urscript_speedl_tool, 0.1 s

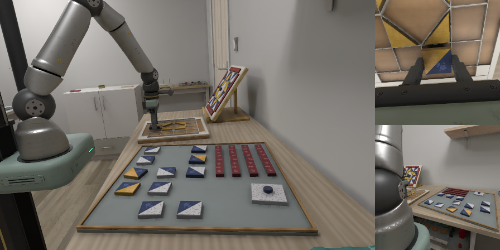R -170 291 1077, 0 100 0, 4 0 -100, 51. Base. Camera 337, -2 27 96, 100 7 0

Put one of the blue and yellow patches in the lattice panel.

speedl(in_tool([-0.003, -0.001, 0.028, 0.00, 0.00, 0.00]), a=5)
rq_move(142)
set_base([0.000, 0.000, 0.00])
